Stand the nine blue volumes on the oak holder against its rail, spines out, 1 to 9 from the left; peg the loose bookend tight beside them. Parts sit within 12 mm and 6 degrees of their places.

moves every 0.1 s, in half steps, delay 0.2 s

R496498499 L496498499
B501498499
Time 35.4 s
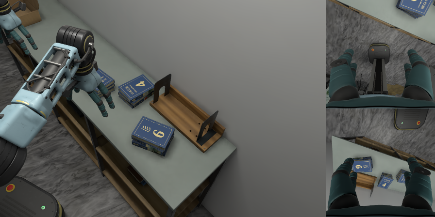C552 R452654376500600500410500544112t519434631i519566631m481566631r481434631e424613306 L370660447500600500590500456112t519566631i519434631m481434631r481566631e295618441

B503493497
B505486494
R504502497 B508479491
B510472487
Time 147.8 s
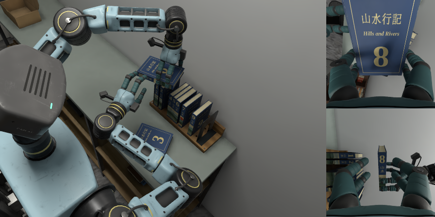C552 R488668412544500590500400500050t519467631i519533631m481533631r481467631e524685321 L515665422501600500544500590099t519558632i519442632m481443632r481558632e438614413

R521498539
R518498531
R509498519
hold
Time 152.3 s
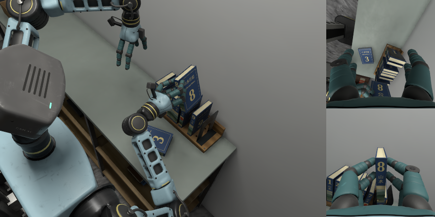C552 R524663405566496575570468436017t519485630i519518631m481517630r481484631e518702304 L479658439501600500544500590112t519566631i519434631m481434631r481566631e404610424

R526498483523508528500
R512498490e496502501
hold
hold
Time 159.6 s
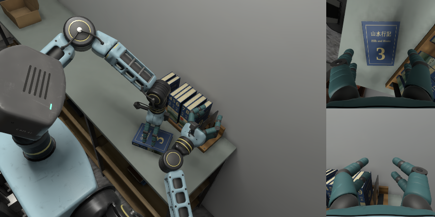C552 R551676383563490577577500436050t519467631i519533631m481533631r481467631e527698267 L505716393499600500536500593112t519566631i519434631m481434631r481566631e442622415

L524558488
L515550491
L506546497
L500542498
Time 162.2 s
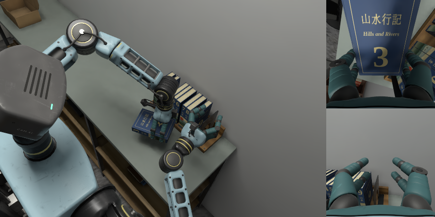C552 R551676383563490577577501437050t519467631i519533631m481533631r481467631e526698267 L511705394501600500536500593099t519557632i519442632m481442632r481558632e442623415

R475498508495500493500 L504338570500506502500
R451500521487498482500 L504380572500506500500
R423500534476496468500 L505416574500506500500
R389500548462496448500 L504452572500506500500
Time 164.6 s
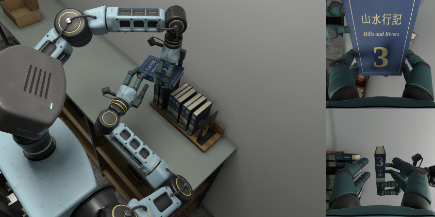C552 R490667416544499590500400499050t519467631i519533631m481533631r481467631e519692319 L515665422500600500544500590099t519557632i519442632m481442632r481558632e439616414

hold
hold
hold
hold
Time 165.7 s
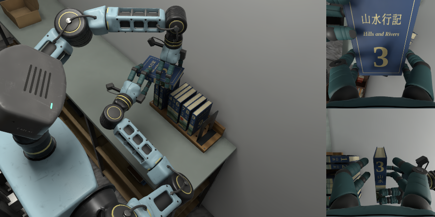C552 R492667421544500590500400500050t519467631i519533631m481533631r481467631e519691320 L515665422500600500544500590099t519557632i519442632m481442632r481558632e439616414

Rt500506500i500494500m500494500r500506500
R499498496500498500500t500512500i500488500m500488500r500512500
Rt500512500i500488500m500488500r500512500
Rt500513500i500488500m500488500r500512500
R499500496500498498500t500502500i500497500m500497500r500503500
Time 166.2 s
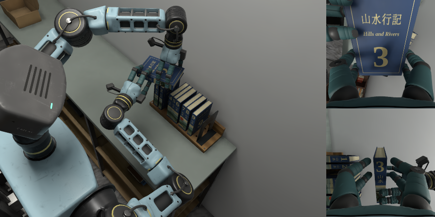C552 R492667421544500590500400500036t519475631i519526631m481526631r481474631e519691320 L515665422500600500544500590099t519557632i519442632m481442632r481558632e439616414

Rt500505498i500493498m500493498r500507498
Rt500510496i500485494m500486495r500514495
Rt500515494i500478490m500478491r500521491
Ri500479491 L498496498
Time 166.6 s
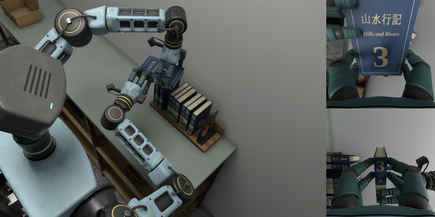C552 R492667420543500590499400500023t519481631i519520631m481520631r481481631e520691319 L515665422500600500544500590099t519557632i519442632m481442632r481558632e439616414

Rm500480492
R497498496
hold
L498498498t500473502i500542500m500541501r500458500
L498496498t500491502i500514503m500514503r500486503
L498486498t500501500i500499500m500499500r500501500
R499498496500500502500 L500454500t500503500i500497500m500497500r500503500
R499498496503500504500 L502420502t500505500i500496500r500504500
R504494497510502512500 L500398512
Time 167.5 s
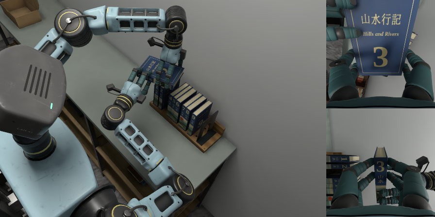C552 R492667420543500590499400500020t519482630i519519630m481519630r481482630e520691319 L515664422500600500544500590102t519558632i519440632m481440632r481559632e439616414

R508492499518506523500 L494394523t500504500m500498500r500504500
R514490502530510542500 L466418540i500498500m500497500
R521488504540514556500 L434450554t500502499m500497499r500502499
R528486507550516568500 L392478569r500501499e400472558
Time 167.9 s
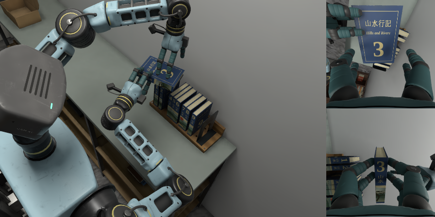C552 R493667420544499590505400496020t519482630i519519630m481518630r481482630e519692319 L515651425500600500544500590111t519564632i519436632m481438632r481563632e442614409

R532484509558518575500 L360490579
R536486510561520581500e444526508 L338498585i500499500r500501500
R538488508563520582500e443522512 L330502584m500499500
R540490507563520582500e442518514 L336518581
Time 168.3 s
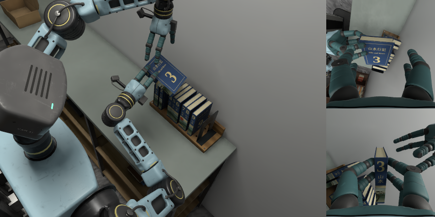C552 R497665422552494585537411472020t519482630i519519630m481518630r481482630e511697319 L502645435500600501544499590112t519566631i519435632m481435631r481565631e430610415

R539494505563520582500e440514517 L347536575
R538496506558518579500e445506520 L373558563
R531496505553518572500e467494522 L403572547
R525496502545514559500e481488522 L438568529
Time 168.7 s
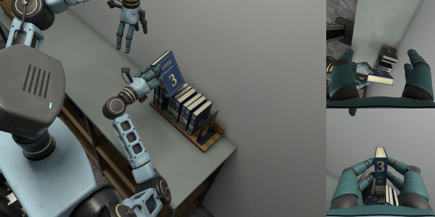C552 R504664423564494577565450442020t519482630i519519630m481518630r481482630e502701321 L476647449501600500544499590112t519566631i519434631m481434631r481566631e406611424

R518496501534512545500e497484519 L466554514
R512496498523508528500e509486515 L486532502
Re514486512 L493514497500500500500
hold
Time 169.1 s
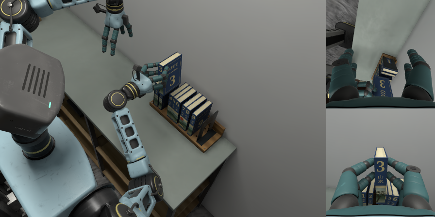C552 R508664424571499570570491429020t519482630i519519630m481518630r481482630e498700324 L464657455500600500544500590112t519566631i519434631m481434631r481566631e394617428

hold
hold
hold
hold
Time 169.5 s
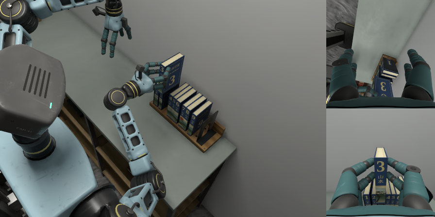C552 R509663424573500569569500427020t519482630i519519630m481518630r481482630e499698325 L463659455500600500544500590112t519566631i519434631m481434631r481566631e392618428

hold
Rt500512496i500479491m500480491 L501498496
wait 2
R502510498
R502528498500502500500
R502560500
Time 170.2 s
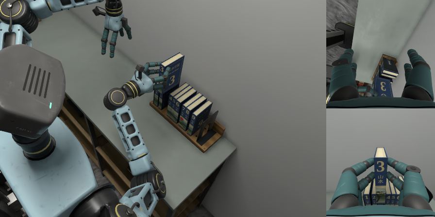C552 R509663424573500569569499427020t519482630i519519630m481518630r481482630e499698325 L463659455500600500544500590112t519566631i519434631m481434631r481566631e393618428

R504588501e500518476
R507614503e501522471
R509630505e501522469
R507634505e498520474
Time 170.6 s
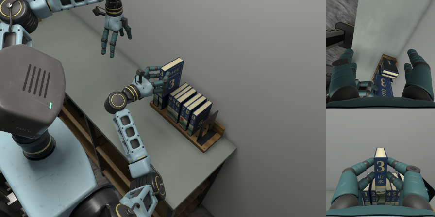C552 R509671425573501568568499427020t519482630i519519630m481518630r481482630e499700323 L463659455500600500544500590112t519566631i519434631m481434631r481566631e393618428

R505630505e493516481
R503608504e490510490
R498586502500500500500e489506496
R496556503
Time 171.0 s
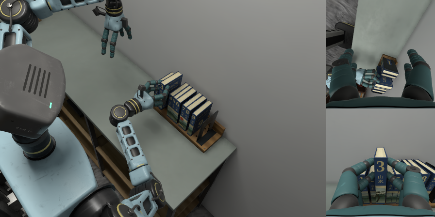C552 R511692426573500568568499427020t519482630i519519630m481518630r481482630e499703319 L463659455500600500544500590112t519566631i519434631m481434631r481566631e393618428

R494534503
R493516505
R493506505
R494502503
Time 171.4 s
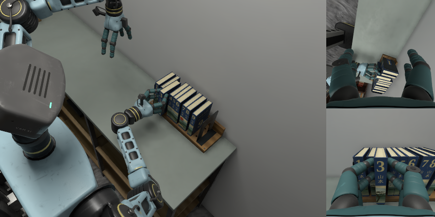C552 R510703427574500568568499426020t519482630i519519630m481518630r481482630e497704318 L463659455500600500544500590112t519566631i519434631m481434631r481566631e393618428

R496502503
R498502500
hold
hold
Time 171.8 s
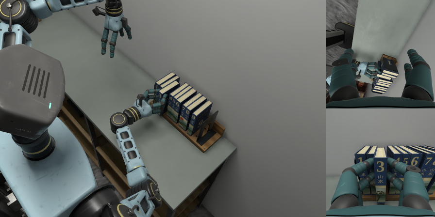C552 R509704428574500568568499426020t519482630i519518630m481518630r481482630e496704319 L463659455500600500544500590112t519566631i519434631m481434631r481566631e393618428

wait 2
Rt500509497i500484494m500484494r500515495
R500500498t500503499i500495498m500495498r500505498
R497500496t500499500i500501500m500501500r500499500
R495500493t500497500i500503500m500503500r500497500
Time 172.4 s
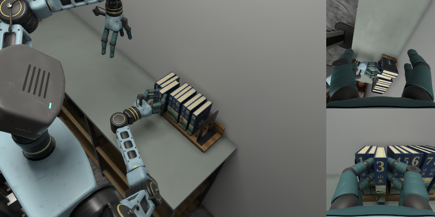C552 R509705429574500568568499426021t519482630i519519630m481518630r481481630e496704319 L463659455500600500544500590112t519566631i519434631m481434631r481566631e393618428

R486502478t500495500i500505500m500505500r500495500
R479502463t500486500i500513500m500513500r500486500
R491506449500498500500t500488500i500511500r500489500
R510508443502498500500t500492500e528520452
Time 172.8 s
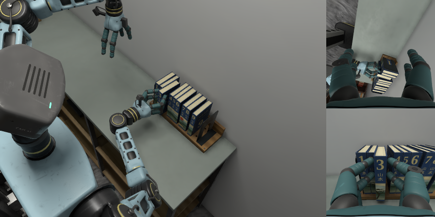C552 R508705427573500568568499427029t519477631i519523631m481523630r481477630e496704319 L463659455500600500544500590112t519566631i519434631m481434631r481566631e393618428

R522510452
R527506467502498500500r500498501 L502498498
R524504488i500501501
R525500504m500500501
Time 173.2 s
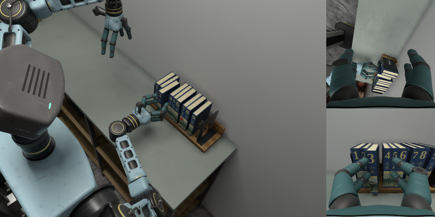C552 R509706420573500569569500427049t519467631i519532630m481533630r481468630e499708312 L463659455500600500544500590112t519566631i519434631m481434631r481566631e393618428

R525500516
R528498522
R524500520
R519498513
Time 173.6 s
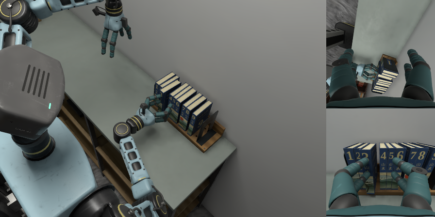C552 R513707420572500569569500428050t519467631i519533631m481533631r481467631e501708310 L463659455500600500544500590112t519566631i519434631m481434631r481566631e393618428

R509500505r500501500
R499498496
R487498484
R477498474
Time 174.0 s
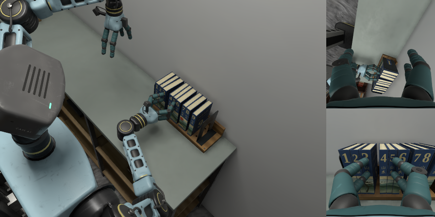C552 R515707423572500569569500428050t519467631i519533631m481533631r481467631e502707312 L463659455500600500544500590112t519566631i519434631m481434631r481566631e393618428

R475498472e500506486
R480498477
R487498486
hold
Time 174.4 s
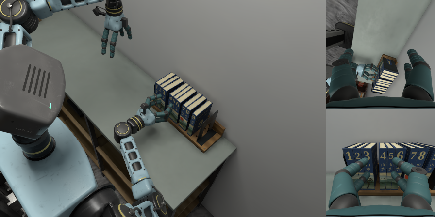C552 R513707419572500569569500428050t519467631i519533631m481533631r481467631e501708310 L463659455500600500544500590112t519566631i519434631m481434631r481566631e393618428

hold
hold
R508488486t500494501i500506500m500506500r500494500
R522476474t500482501i500518500m500518500r500482500
R548452449500492500500t500472500i500529500m500529500r500471500
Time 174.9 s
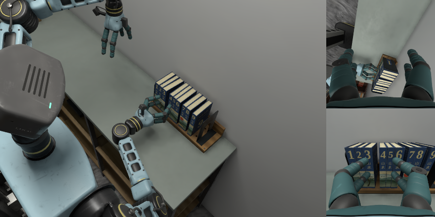C552 R511707419572500569569500428050t519467631i519533631m481533631r481467631e501708310 L463659455500600500544500590112t519566631i519434631m481434631r481566631e393618428

R574432424498482500500t500479500i500526499m500526499r500474499e586494410
R605410401498464500500t500486499r500483499e630468362
R626398387498446500500e664424321
R645392388496424499500
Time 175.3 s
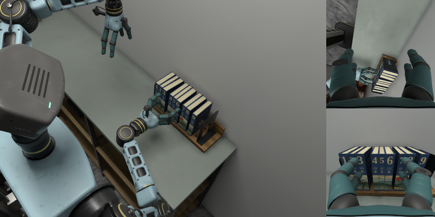C552 R517701413570501572572500430099t519442632i519557632m481557632r481443632e508708302 L463659456500600500544500590112t519566631i519434631m481434631r481566631e393618428

R652392396495408497500t500499500i500501500m500501500e660300287
R652406417496400499500e620278329
R649424437496396501500e576316398
R636450464492396501500e544394484
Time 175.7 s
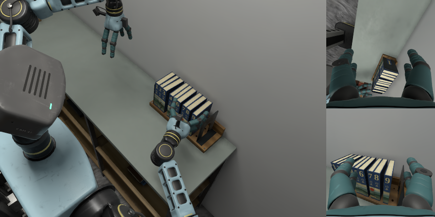C552 R538687397540503591591498460112t519436631i519564631m481564631r481435631e534692273 L464659455500600500544500590112t519566631i519434631m481434631r481566631e393618428

R616472488490396502500e528472570
R586490505488402500500e520512637
R561502514486408500500e510514685
R535504512488418500500e498492701
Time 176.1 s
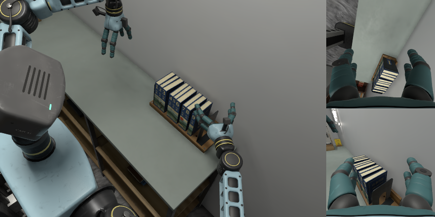C552 R558677392485504599599496515112t519436631i519565631m481564631r481435631e544671264 L463659455500600500544500590112t519566631i519434631m481434631r481566631e393618428

R514506510490430502500
R499502504492448501500
R490498502496466501500
hold
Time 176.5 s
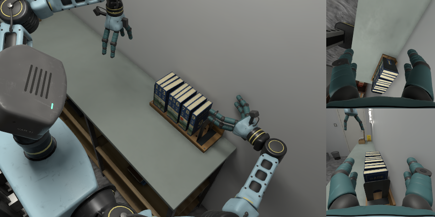C552 R567678394443510581582498558112t519436631i519565631m481564631r481435631e545671293 L464659455500600500544500590112t519566631i519434631m481434631r481566631e393618428

hold
hold
hold
hold
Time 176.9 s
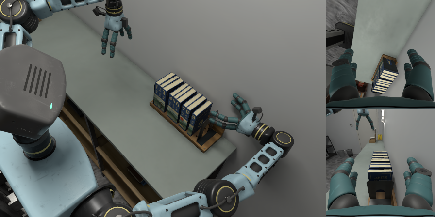C552 R566678394431511572572500569112t519436631i519565631m481564631r481435631e543665308 L463659455500600500544500590112t519566631i519434631m481434631r481566631e393618428

hold
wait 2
R495498495
R493498495
hold
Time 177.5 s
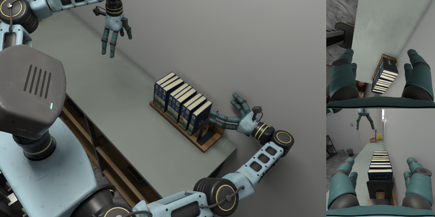C552 R566678394431511572572500569112t519436631i519565631m481564631r481435631e543664308 L463659455500600500544500590112t519566631i519434631m481434631r481566631e393618428

hold
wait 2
R497500496
R497508496e497506509 L497508496e504508499
R497520496e497518509 L497522496e504522499
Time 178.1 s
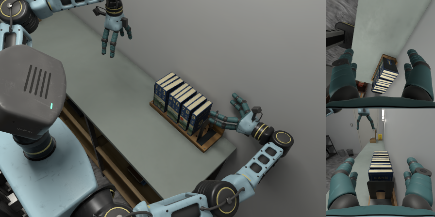C552 R565678394431511572572500569112t519436631i519565631m481564631r481435631e543665307 L463659455500600500544500590112t519566631i519434631m481434631r481566631e393618428

R495536497e497536509 L498538498e506538501
R495552497e496546511 L500554498e504550501
R496562499e494550513 L500562498e505556503
R495562497e496552511 L500562498e504556501
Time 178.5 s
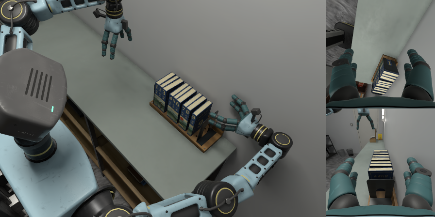C552 R565681394431511572572499569112t519436631i519565631m481564631r481435631e543668307 L463662455500600500544500590112t519566631i519434631m481434631r481566631e392620428

R497554496e497550509 L498554498e504554501
R497550496e499550506 L498552498e504552499
R497552496e499552506 L497552496e504554499
R495554497e499554504 L497554496e506556499
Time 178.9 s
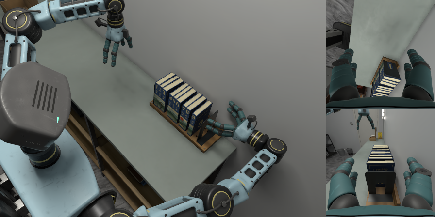C552 R565690394431511572572500569112t519436631i519565631m481564631r481435631e542676308 L464672455500600500544500590112t519566631i519434631m481434631r481566631e392629428

R497552496e499554504 L500554498e506556501
R497554496e499554506 L500554498e506556501
R497554496e499554506 L500554498e506556501
R495554497e499554504 L498554498e504558501
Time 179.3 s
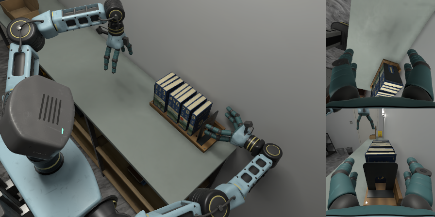C552 R565699394431511572572500569112t519436631i519565631m481564631r481435631e542685308 L463680455500600500544500590112t519566631i519434631m481434631r481566631e392637428

R495552497e499554504 L498552498e504556501
R495546497e500552502 L498548498e506552499
R495536497e502548500 L498538498e508546499
Re502532500 Le508530499
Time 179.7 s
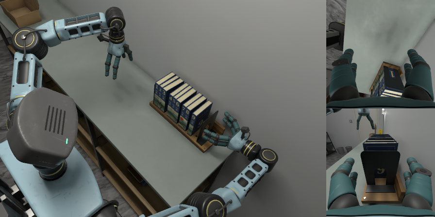C552 R565708394431511572572500569112t519436631i519565631m481564631r481435631e542693308 L463689455500600500544500590112t519566631i519434631m481434631r481566631e392646428

R497508496 L499510496
L499502496
hold
hold
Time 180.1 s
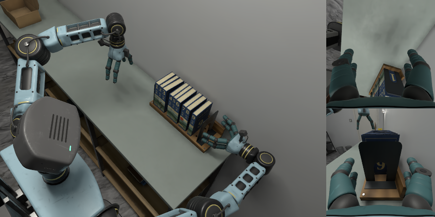C552 R565712394431511572572500569112t519436631i519565631m481564631r481435631e543700307 L463694455500600500544500590112t519566631i519434631m481434631r481566631e393652428

R494502499
R490504502
R482506511498500502500
R475506519
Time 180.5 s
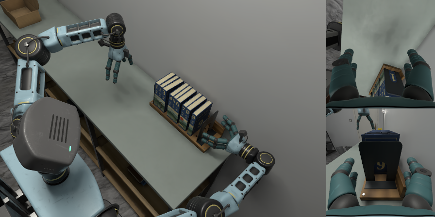C552 R565712394431511572572500569112t519436631i519565631m481564631r481435631e543700307 L463694455500600500544500590112t519566631i519434631m481434631r481566631e392652428

R470504526
R468502528500500500500
R473500521
R480500514
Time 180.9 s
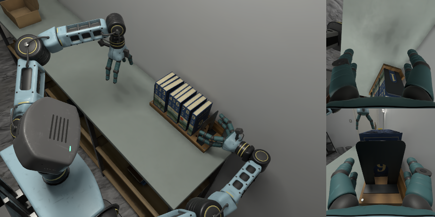C552 R562713397431511572572501569112t519436631i519565631m481564631r481435631e542701307 L463694455500600500544500590112t519566631i519434631m481434631r481566631e392652428

hold
hold
hold
hold
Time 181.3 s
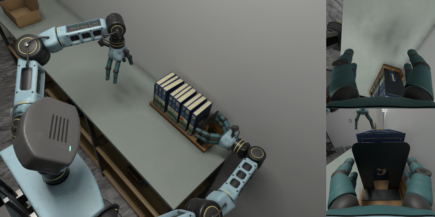C552 R559714400431511572572501569112t519436631i519565631m481564631r481435631e542703307 L463694455500600500544500590112t519566631i519434631m481434631r481566631e393652428

Rt500506500i500494500m500494500r500506500
Rt500512500i500488500m500488500r500512500
Rt500511500i500488500m500488500r500511500
Rt500506501i500493502m500493502r500506502
Rt500517503i500472504m500471504r500526504
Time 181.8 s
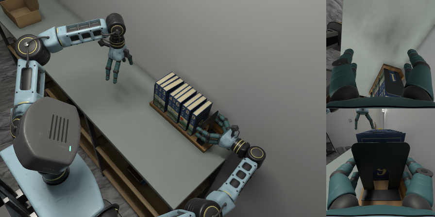C552 R559714400431511572572501569101t519442631i519559631m481559631r481442631e542703307 L463694455500600500544500590112t519566631i519434631m481434631r481566631e393652428

Rt500531502i500451499m500451499r500547499
Rt500536501i500444495m500443495r500555495
R497494496t500536500
R497490496
R499482496502500502500
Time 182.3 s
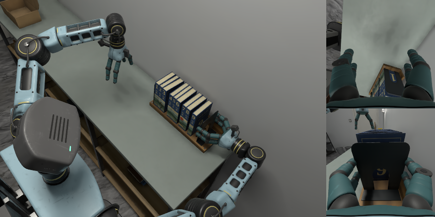C552 R559714400431511572572500569097t519444631i519557632m481557632r481444632e542703307 L463694455500600500544500590112t519566631i519434631m481434631r481566631e392652428

R501476492507500505500
R507474484515500514500
R513478480522500521500
R508484478522500521500
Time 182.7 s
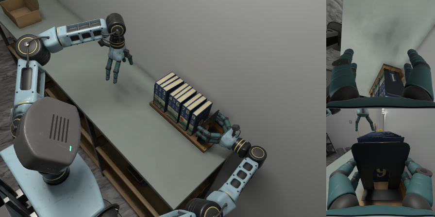C552 R559711400431509572572500569097t519444631i519557632m481557632r481444632e542703307 L463694455500600500544500590112t519566631i519434631m481434631r481566631e392652428

R501492480517500517500
R486496488512500512500e493532493
R475498496e492536487
R467498506
